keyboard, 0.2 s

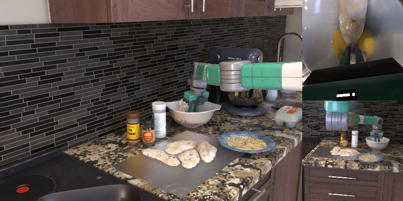R 181 454 1398, -14 97 22, 85 0 53, 15. Base. Camera 502, -1 26 97, 100 2 0

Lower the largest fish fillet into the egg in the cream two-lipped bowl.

> a1 f9 w1 x4
